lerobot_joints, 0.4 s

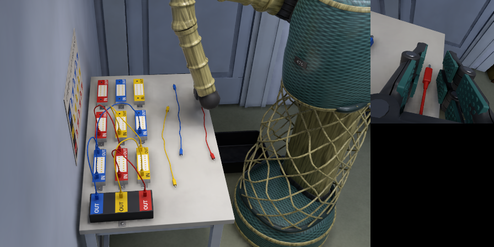R joints 114 11 13 128 -70 -75 20, 387 -355 41, -44 -79 -42, -87 49 0, 26. Torso joints 715. Camera 1385 810 1219, -46 -58 -68, -81 59 4
{"j1.pos": 113.7, "j2.pos": 10.9, "j3.pos": 13.1, "j4.pos": 127.7, "j5.pos": -70.1, "j6.pos": -75.1, "j7.pos": 19.8, "grip.pos": 23, "t1.pos": 714.7}

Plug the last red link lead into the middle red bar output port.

{"j1.pos": 112.7, "j2.pos": 10.7, "j3.pos": 12.9, "j4.pos": 127.0, "j5.pos": -70.3, "j6.pos": -74.7, "j7.pos": 20.1, "grip.pos": 23, "t1.pos": 714.7}
